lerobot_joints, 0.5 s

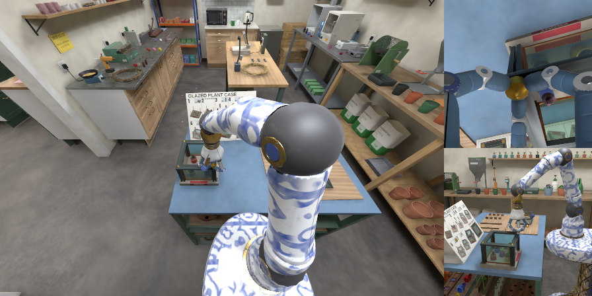R joints -26 13 4 115 0 53 -15, 398 190 1044, -1 0 -100, 72 70 0, 19, tips 0 -18 131, 15 8 132, -15 10 132. Torso joints 583. Base. Head 0 49. Camera 19 152 1604, 66 0 -75, 0 -100 0
{"j1.pos": -25.8, "j2.pos": 12.7, "j3.pos": 3.6, "j4.pos": 114.9, "j5.pos": -0.4, "j6.pos": 52.7, "j7.pos": -14.6, "grip.pos": 13, "thumb_x.pos": 0.0, "thumb_y.pos": -18.1, "thumb_z.pos": 131.2, "index_x.pos": 14.5, "index_y.pos": 7.9, "index_z.pos": 131.8, "middle_x.pos": -14.8, "middle_y.pos": 10.0, "middle_z.pos": 131.9, "t1.pos": 582.7, "forward.pos": 0.0, "left.pos": 0.0, "turn_left.pos": 0.0, "pan.pos": 0.0, "tilt.pos": 48.7}

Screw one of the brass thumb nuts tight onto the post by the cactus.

{"j1.pos": -32.9, "j2.pos": 12.2, "j3.pos": -4.5, "j4.pos": 115.4, "j5.pos": 1.9, "j6.pos": 52.6, "j7.pos": 49.6, "grip.pos": 3, "thumb_x.pos": 0.0, "thumb_y.pos": -11.4, "thumb_z.pos": 127.2, "index_x.pos": 2.6, "index_y.pos": 1.9, "index_z.pos": 123.7, "middle_x.pos": -3.9, "middle_y.pos": 2.0, "middle_z.pos": 123.8, "t1.pos": 582.8, "forward.pos": -0.1, "left.pos": -0.1, "turn_left.pos": 0.0, "pan.pos": -0.1, "tilt.pos": 48.7}
